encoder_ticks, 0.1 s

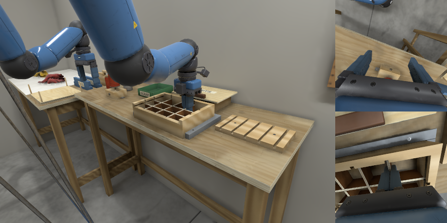R joints -8 17 78 0 -95 -161, 534 -155 888, 0 0 -100, -20 -98 0, 5. L joints 18 11 104 0 -114 -18, 467 344 982, 0 0 -100, 0 100 0, 94. Torso joints 793. Base. Camera -67 -489 1172, 75 54 -38, 56 -83 -6
1962,2237,2940,2047,963,218,5,2257,2170,3229,2048,746,1839,94,793,0,0,2048

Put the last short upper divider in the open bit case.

1964,2236,2941,2052,968,210,25,2256,2170,3228,2048,745,1840,94,792,0,0,2048
